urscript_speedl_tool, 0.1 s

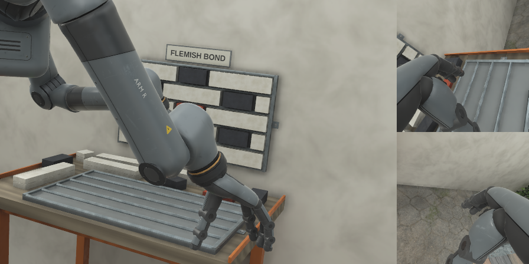R 83 327 735, 0 100 0, 92 0 39, 96, tips 17 -13 122, 29 106 123, 6 107 125, -18 107 121. L -30 313 1231, 0 100 0, -92 0 -39, 96, tips 17 13 122, 29 -106 123, 6 -107 125, -18 -107 121. Base. Camera 489, 2 19 98, 100 -10 0

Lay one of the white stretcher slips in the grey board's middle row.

speedl(in_tool([0.006, 0.006, -0.008, 0.00, 0.00, 0.00]), a=5) # right
rq_move(0) # right
set_thumb([0.000, 0.000, 0.000]) # right
set_index([0.000, 0.000, 0.000]) # right
set_middle([0.000, 0.000, 0.000]) # right
set_ring([0.000, 0.000, 0.000]) # right
speedl(in_tool([0.000, 0.000, 0.000, 0.00, 0.00, 0.00]), a=5) # left
rq_move(0) # left
set_thumb([0.000, 0.000, 0.000]) # left
set_index([0.000, 0.000, 0.000]) # left
set_middle([0.000, 0.000, 0.000]) # left
set_ring([0.000, 0.000, 0.000]) # left
set_base([0.066, 0.001, 0.32])
